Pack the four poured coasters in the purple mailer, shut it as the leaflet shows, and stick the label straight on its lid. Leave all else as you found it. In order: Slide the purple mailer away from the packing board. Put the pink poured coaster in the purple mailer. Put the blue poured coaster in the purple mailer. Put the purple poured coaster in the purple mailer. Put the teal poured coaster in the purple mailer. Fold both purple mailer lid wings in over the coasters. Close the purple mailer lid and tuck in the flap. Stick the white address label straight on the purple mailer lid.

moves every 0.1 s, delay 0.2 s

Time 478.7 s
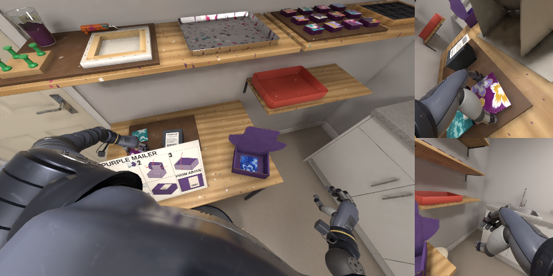C558 R606644277509571570577450541037t515521624i521573626m504573625r488574622l473575610e576602156 L391698351501600502401502490096t515507624i524396625m507396625r490460566l478461559e387597299 E522558

hold
Li499501501
Lm499502501
Lt500492502i499504501m499505501
Lt500487502i500507502m499508501r500500497l501500498
Lt501483502i500509502m500510501
Lr500500497l501500497
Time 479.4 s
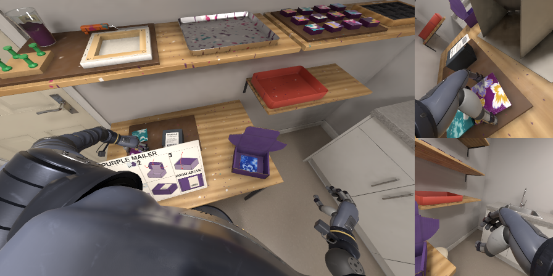C558 R606644277509571570577450541037t515521624i521573626m504573625r488574622l473575610e575602156 L391698351501600502401501490096t514507624i524396625m507396625r490460566l478461559e386597299 E522558

L498503499r500500497
L498502499l500500498
L498500499t500484503r500500497l500500498
L498498499
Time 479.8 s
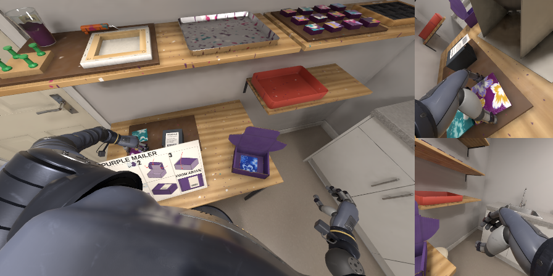C558 R606644277509571570577450541037t515521624i521573626m504573625r488574622l473575610e576602156 L391698351501600502401502489094t515507624i524397625m507398625r490460562l479461556e386596299 E522558

L498496500i500507502m500507501r500499497l500499498
L500493501
L503487501500501500500i500505501m500505500r500499498l500499498
L507481502501503498500
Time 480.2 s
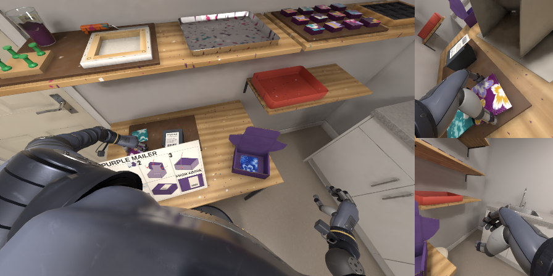C558 R606644277509571570577450541037t515521624i521573626m504573625r488574622l473575610e576602156 L391697350500600502401500489094t514508624i524399626m507399625r490459558l479460553e385594298 E522558

L517475507503505496500t501482503i499505501r499499498l500499498
L526471511504506494500
L533469513504506493500
L538469514505505492500
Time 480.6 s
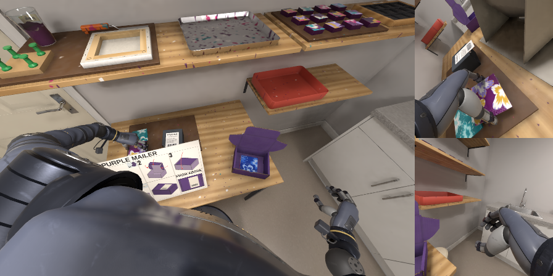C558 R606644277509571570577450541037t515521624i521573626m504573625r488574622l473575610e576602156 L396688353504600505400504495094t514508624i524398626m507399625r490458556l478459551e380587297 E522558

L540470514506505491500e496486503
L541471513506505491500
L541471512506504492500
L541472511506504492500
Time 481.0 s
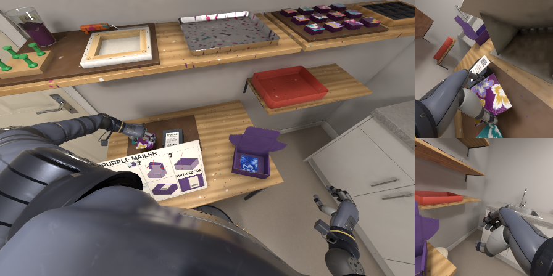C558 R606644277509571570577450541037t515521624i521573626m504573625r488574622l473575610e576602156 L416673359518597513402518505094t514508624i524398626m507399625r490458556l478459551e378581298 E522558

L541472511507503491500
L543473510508502491500
L544473507508501492500
L544473505508500492500e500509495
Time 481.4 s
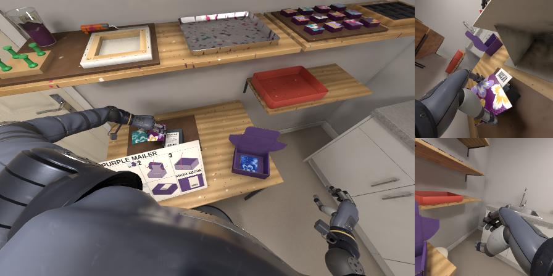C558 R606644277509571570577450541037t515521624i521573626m504573625r488574622l473575610e576602156 L432662364529593520405528511094t514508624i524398626m507399625r490458556l478459551e377579299 E522558

L544474503508499492500e501516491
L544475501508498493500
L545474499508498493500
L546476496507498493500
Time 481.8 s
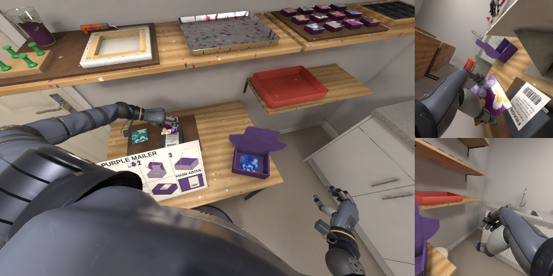C558 R606643277509571570577450541037t515521624i521573626m504573625r488574622l473575610e576601156 L455649366540586532408537515094t514508624i524398626m507399625r490458556l478459551e378583296 E522558

L546478493506497493500
L547479490505497493500
L547482486503499494500e508509507
L547485483501501494500e510507511
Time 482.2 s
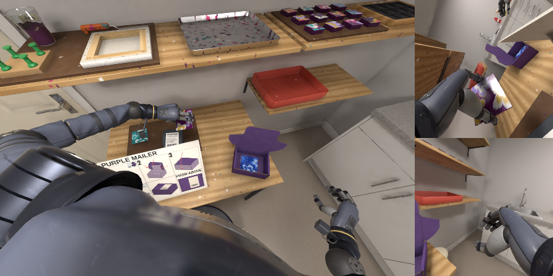C558 R606644277509571570577450541037t515521624i521573626m504573625r488574622l473575610e576601156 L473640364546579541411544515094t514508624i524398626m507399625r490458556l478459551e379587296 E522558

L546488480498502494500
L545491476494504495500
L543495473491507496500t502482503m499506501r500499500
L542499472490509497500
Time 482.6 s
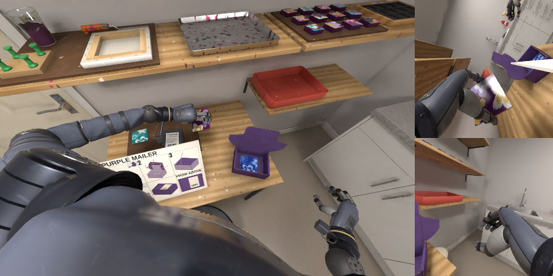C558 R606644277509571570577450541037t515521624i521573626m504573625r488574622l473575610e576602156 L493634356553575539416552516094t514508624i524398626m507399625r490458556l478459551e385590302 E522558

L541504471488510498500e524512521
L541507471487511499500e527512522
L541511472487511501500e531513522
L540515474488510503500t499481503i501504501m500505500e535512521
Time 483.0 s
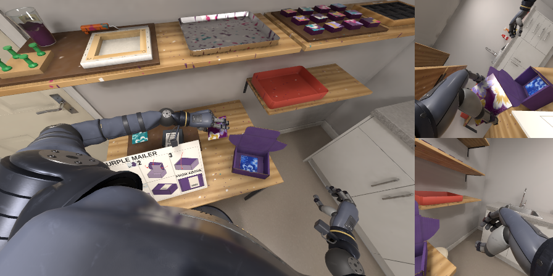C558 R606644277509571570577450541037t515521624i521573626m504573625r488574622l473575610e576602156 L512635343560578518420557518094t516508624i524398626m506399626r490457556l478459551e395595311 E522558

L540519476490509506500e539509523
L541523478492508509500e543504526
L541527484495505513500e548495531
L539529489498502516500e553486533
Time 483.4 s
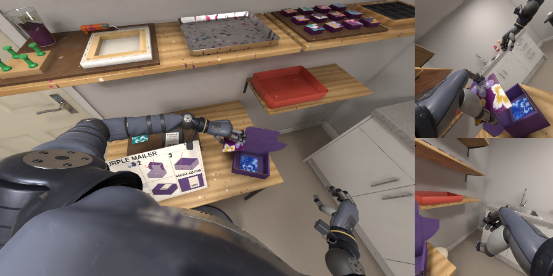C558 R606644277509571570577450541037t515521624i521573626m504573625r488574622l473575610e576602156 L530643330555583496419555520094t514508624i524398626m506399626r490457556l478459551e413600322 E522558

L535530493501501517500e555480531
L532530497503500518500e557478525
L528529500505499518500
L525528501506499517500
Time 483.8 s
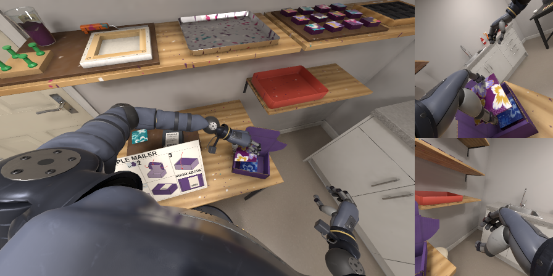C558 R606643277509571570577450541037t515521624i521573626m504573625r488574622l473575610e576601156 L546657326533594492409534523094t514508624i524398626m506399626r490457556l478459551e437592334 E522558

L523529502507499516500
L520529503507499514500
L512527502504500510500
L505522501502501505500t502482502i499505501
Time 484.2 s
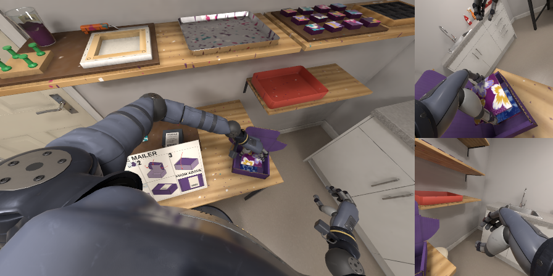C558 R606644277509571570577450541037t515521624i521573626m504573625r488574622l473575610e576602156 L556670327508600502403508524094t514508624i524398626m506399626r490457556l478459551e459591334 E522558

L501512500
hold
hold
hold
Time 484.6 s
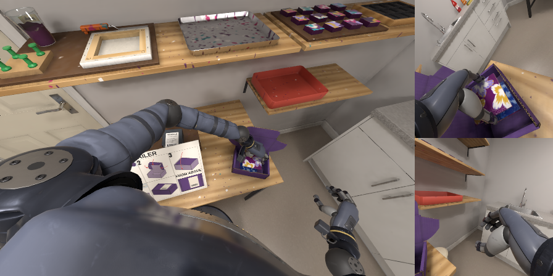C558 R606644277509571570577450541037t515521624i521573626m504573625r488574622l473575610e576602156 L558678327501600505403500524094t515507624i524398625m506399626r490457556l478459551e464594332 E522558

L500510499
L500521499e507510493
L500528499
L500528500
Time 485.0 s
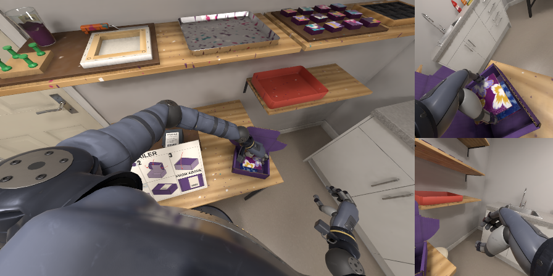C558 R606644277509571570577450541037t515521624i521573626m504573625r488574622l473575610e576602156 L558681327501600505403500524094t515507624i524398625m506399626r490457556l478459551e465596330 E522558

L500523499t500482503
L499516500
L500509500
L500505501
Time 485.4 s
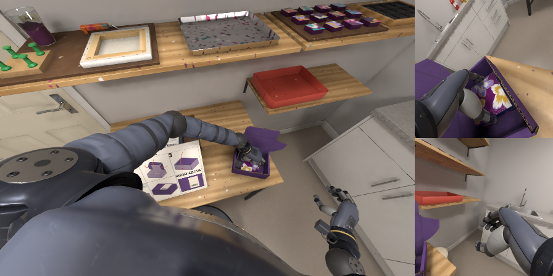C558 R606644277509571570577450541037t515521624i521573626m504573625r488574622l473575610e576601156 L558692327501600504403500525094t515507624i524398625m506399626r490457556l478459551e468603325 E522558

hold
hold
Lt500486502i500504501m500504500
Lt500495501i500501500m500501500
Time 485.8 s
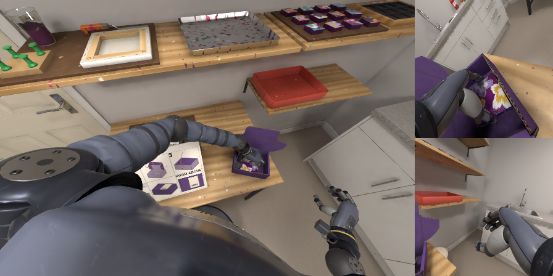C558 R606644277509571570577450541037t515521624i521573626m504573625r488574622l473575610e576602156 L558694327502600505403501524095t514508624i524398625m506399625r490457556l478459551e468604324 E522558

Lt500501500i500499500m500499500
Lt500502500i500498499m500498500
Lt500502499m500496500
hold
Lt501501500
Li500497499
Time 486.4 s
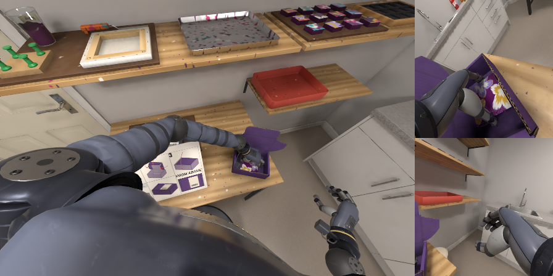C558 R606644277509571570577450541037t515521624i521573626m504573625r488574622l473575610e576602156 L558694327502600505403501524096t514512623i523398626m506395626r490457556l478459551e468604324 E522558

hold
Li500496499
hold
Lt500501500r500500501l500500501
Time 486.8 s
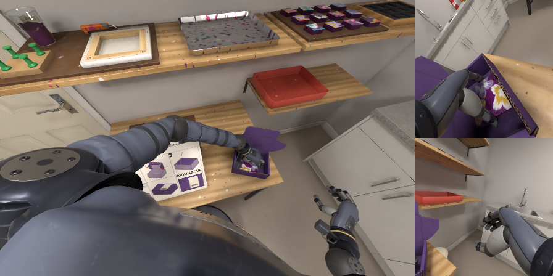C558 R606644277509571570577450541037t515521624i521573626m504573625r488574622l473575610e576602156 L558694327502600505403500524096t514512623i523397625m506394625r490457556l478459551e468603324 E522558

L500499500r500500503l500501503
L500498500m500499500r500501503l501503504
L500496500r500502507l501502505
L500487500t501499500
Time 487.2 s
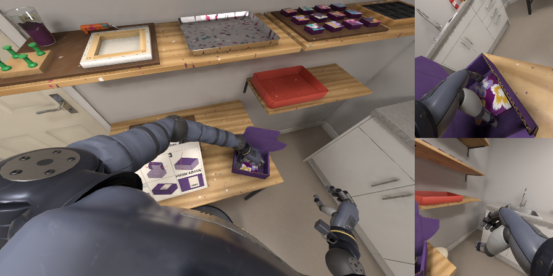C558 R606644277509571570577450541037t515521624i521573626m504573625r488574622l473575610e576602156 L558694327502600505403500524096t514513623i523394624m506394625r490458559l478460554e468603324 E522558

L499477500500498500500r500500504l501500503
L496472498501493499500r500500502e484485515
L492471495501488498500r500500502l500500502e474493511
L486469493501486495500e461504504
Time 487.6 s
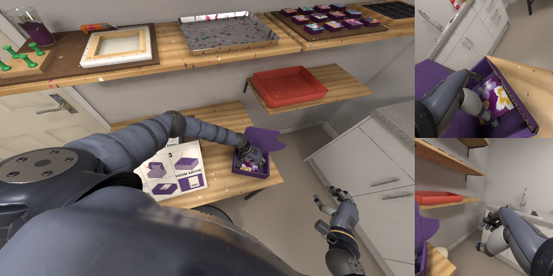C558 R606644277509571570577450541037t515521624i521573626m504573625r488574622l473575610e576602156 L558687327502600505402500522096t515512623i523394624m506394626r490459564l479461558e464598329 E522558

L480467492503486492500
L473464493505486490500
L468461495506487489500
L465460498506487488500
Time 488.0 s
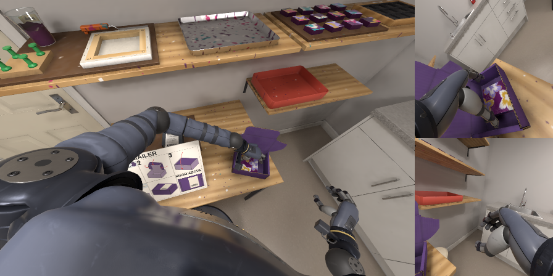C558 R606644277509571570577450541037t515521624i521573626m504573625r488574622l473575610e576602156 L549671324511599512401511499096t515512623i523394624m506394626r490459566l478461559e444603328 E522558

L463461502506487487500
L462464508506487488500
L463467513506486488500
L464471520506485489500e459498476
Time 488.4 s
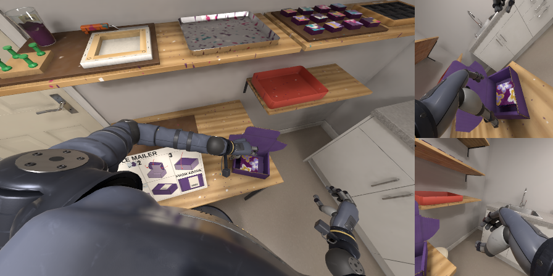C558 R606644277509571570577450541037t515521624i521573626m504573625r488574622l473575610e576602156 L536655325525594522405528484096t516512623i523394624m506394626r490459566l478461559e419607318 E522558

L465475526506485490500e464495479
L466480532505484491500
L467484536504484492500
L467487539504483493500
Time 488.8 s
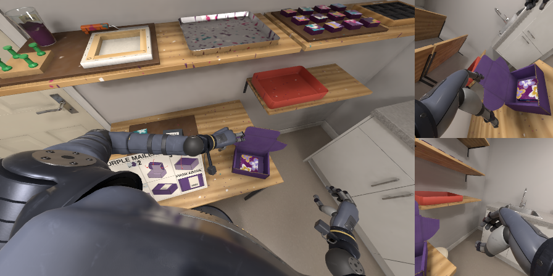C558 R606644277509571570577450541037t515521624i521573626m504573625r488574622l473575610e576602156 L521642335533587537417546467096t515512623i523394624m506394626r490459566l478461559e403606309 E522558

L467490541503483494500
L467495542502483496500e489495492
L466499542501482497500e492496495
L465503540499482498500e494497496
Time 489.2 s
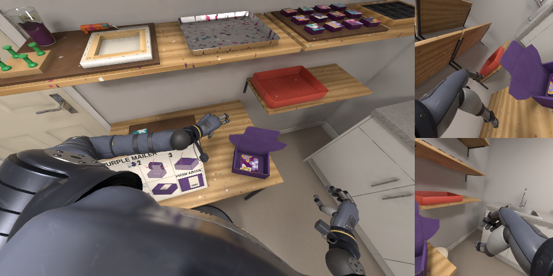C558 R606644277509571570577450541037t515521624i521573626m504573625r488574622l473575610e576601156 L506636353531581549433555450096t515512623i523394624m506394626r490459566l478461559e395603303 E522558

L464507537498482500500e496497497
L462510534496482502500
L460514531494482503500
L458518526493482504500
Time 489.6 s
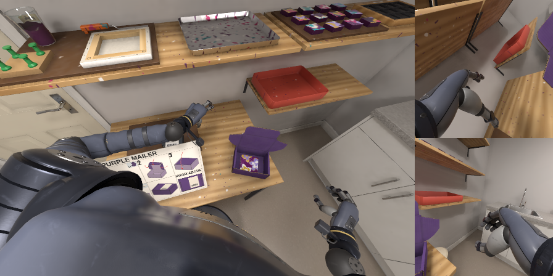C558 R606644277509571570577450541037t515521624i521573626m504573625r488574622l473575610e576602156 L490638371518582554450555433096t515512623i523394624m506394626r490459566l478461559e393602302 E522558

L457521522493483505500
L456523518492485505500e495494502
L455524514491486504500e494492502
L454524511491487504500e493491500
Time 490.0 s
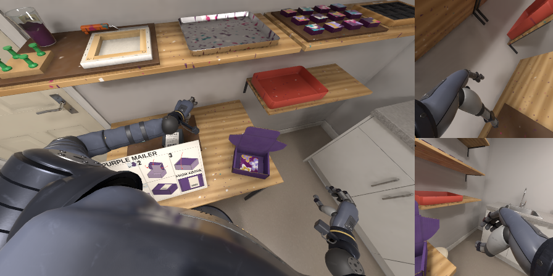C558 R606644277509571570577450541037t515521624i521573626m504573625r488574622l473575610e576602156 L471647382500588547467544417096t515512623i523394624m506394626r490459566l478461559e391600302 E522558

L452523508492488504500
L452523504492489502500
L452523501492491501500
L451522500493492500500
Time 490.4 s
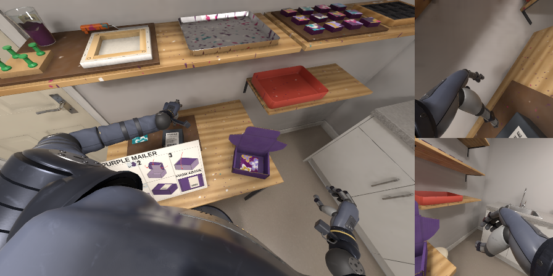C558 R606644277509571570577450541037t515521624i521573626m504573625r488574622l473575610e576602156 L450657385487593534482531407096t515512623i523394624m506394626r490459566l478461559e387596301 E522558

L450521498493493498500
L449520496493493497500
L449519495493494497500
L449519494493494496500e489481497
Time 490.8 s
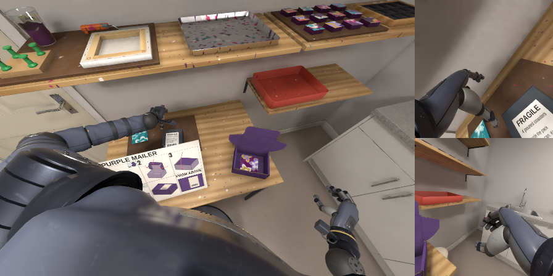C558 R606644277509571570577450541037t515521624i521573626m504573625r488574622l473575610e576602156 L425668384486597520495519402096t515512623i523394624m506394626r490459566l478461559e381589298 E522558

L449519493493494495500
L450519493493493495500
L451521492493491495500
L456521492495489495500
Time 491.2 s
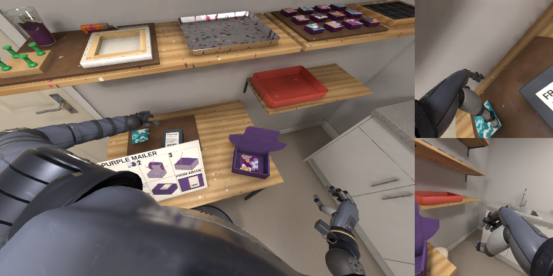C558 R606644277509571570577450541037t515521624i521573626m504573625r488574622l473575610e576602156 L405676382491599509504510401096t515512623i523394624m506394626r490459566l478461559e377582297 E522558

L464521493496487495500
L478520495497488497500
L492517499498493499500
L499511500499497500500
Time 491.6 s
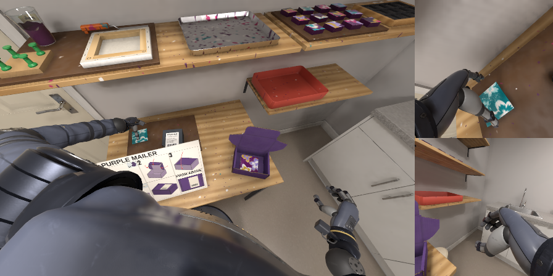C558 R606643277509571570577450541037t515521624i521573626m504573625r488574622l473575610e576602156 L388685378498600501522501402096t515512623i523394624m506394626r490459566l478461559e379585296 E522558

L500504500
hold
hold
L501504500
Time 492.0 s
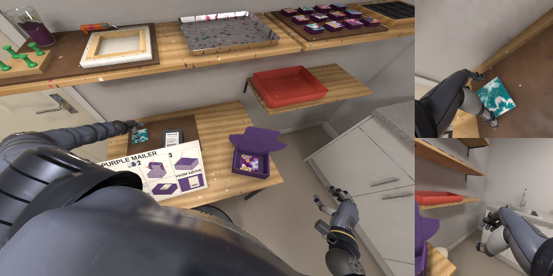C558 R606644277509571570577450541037t515521624i521573626m504573625r488574622l473575610e576601156 L387689378498600499526500404096t515512623i523394624m506394626r490459566l478461559e380588296 E522558

L501510501
L501514501
L501516500
L500514500
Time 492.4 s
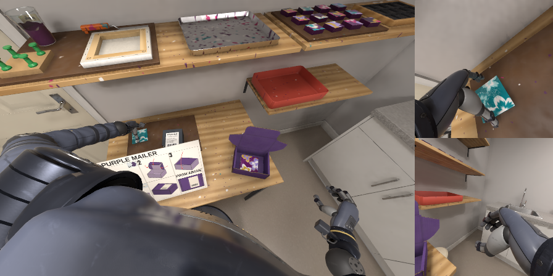C558 R606644277509571570577450541037t515521624i521573626m504573625r488574622l473575610e576601156 L387692378498600499526500404096t515512623i523394624m506394626r490459566l478461559e382591297 E522558

L500512500
L501508500
L500505500
L500505499
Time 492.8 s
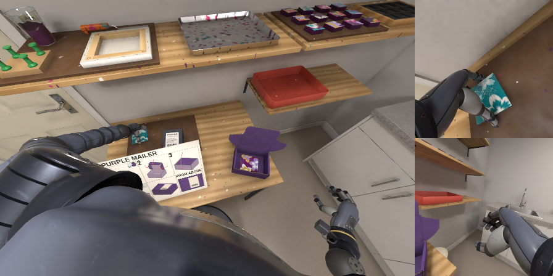C558 R606643277509571570577450541037t515521624i521573626m504573625r488574622l473575610e576601156 L387698379498600500526500403096t515512623i523394624m506394625r490459566l478461559e385595297 E522558

hold
L500504499
hold
Lt500493502i500506501m500504500
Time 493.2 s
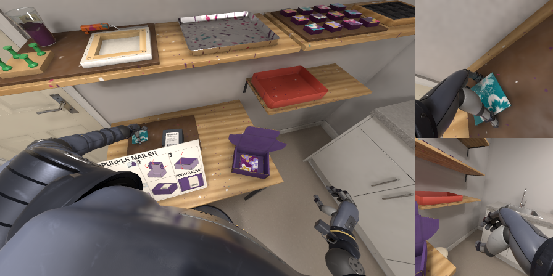C558 R606644277509571570577450541037t515521624i521573626m504573625r488574622l473575610e576602157 L387698379498600501526501404096t515512623i523394624m506394625r490459566l478461559e385596297 E522558

Lt500492502i500507501m500505500
Li500503500m500506500
Lt500498501i500500501m500507501
Lm500508501
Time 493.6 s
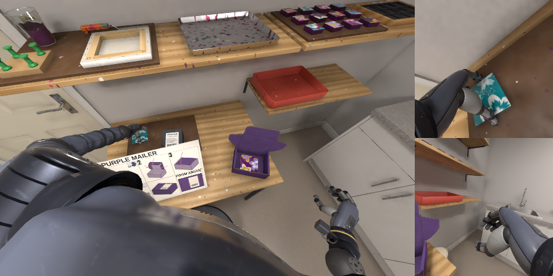C558 R606644277509571570577450541037t515521624i521573626m504573625r488574622l473575610e576602156 L387698379498600501526501404096t515510623i523398625m506395624r490459566l478461559e385596297 E522558

hold
hold
Lt500495502i500503501m500503501
Lt500489503i500506501m500506501r500500498l501499498
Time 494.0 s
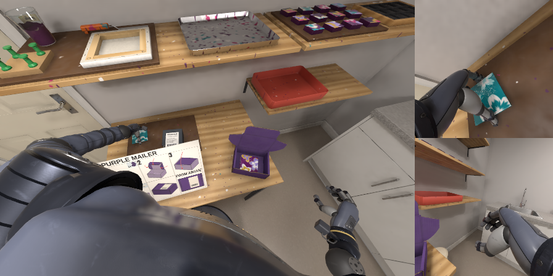C558 R606644277509571570577450541037t515521624i521573626m504573625r488574622l473575610e576602156 L387698379498600501526501403096t515510623i523396625m506397624r490459566l478461559e385596297 E522558

Lt500483503i500508502m500509501r500500497
Lt500484503i500508502m500510501r500500497l501500497
Li500509502m500511501r500500497l500500498
Lr500500497l500500498
Lr500500497l500499498
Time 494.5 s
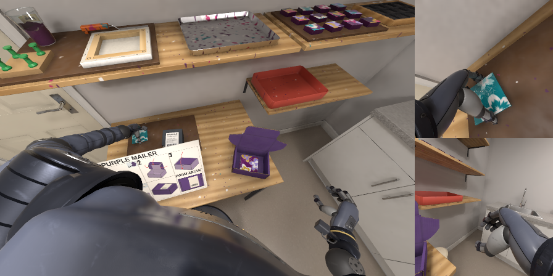C558 R606644277509571570577450541037t515521624i521573626m504573625r488574622l473575610e576602156 L387698379498600500526501403095t515507625i524397625m506397624r490459563l479461556e385596297 E522558

hold
Lt501485503i499508502r500499497l500499498
L501503498
L501502498
L500500498r500499498l500499498
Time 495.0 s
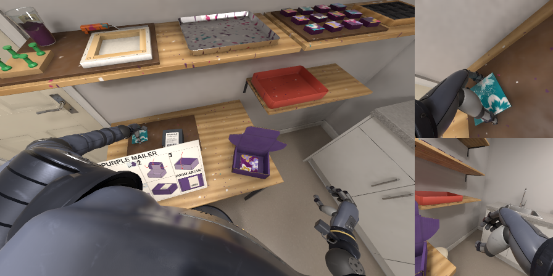C558 R606644277509571570577450541037t515521624i521573626m504573625r488574622l473575610e576602156 L387698379498600501526501403095t515507624i524398625m506398624r490459559l478459553e385596297 E522558

L500498498
L500495498
L500492499500501500500
L501489500501502500500
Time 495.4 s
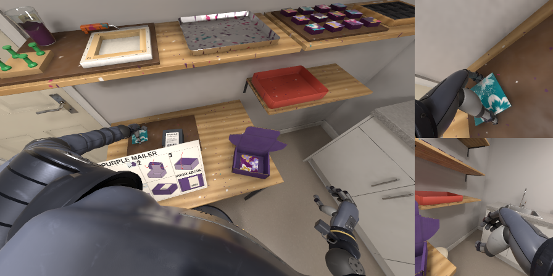C558 R606643277509571570577450541037t515521624i521573626m504573625r488574622l473575610e576601156 L387698378498600500526500403094t515508624i523398625m506399625r490458556l478458551e384595296 E522558

L504487500501505500500
L512481499502510499500
L521476498504513499500
L532472497506514499500
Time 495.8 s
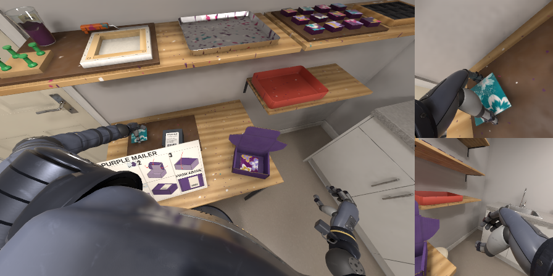C558 R606643277509571570577450541037t515521624i521573626m504573625r488574622l473575610e576601156 L389693378498600501520501402094t516508624i523398625m506399625r490458556l478458551e381590296 E522558

L540469496508515499500e489483492
L543468496508514499500
L544469497508512499500
L544471496509511499500
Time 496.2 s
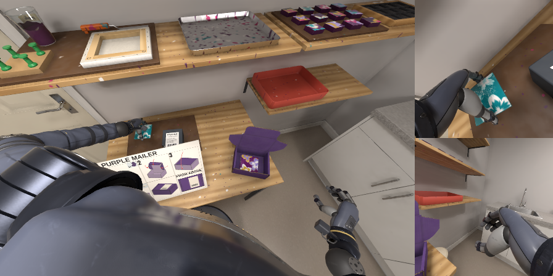C558 R606644277509571570577450541037t515521624i521573626m504573625r488574622l473575610e576602156 L403680377500599511499512401094t516508624i523398625m506399625r490458556l478458551e376583292 E522558

L545472496509511498500
L545472495508511498500
L545472495509511499500
L546473495509511499500
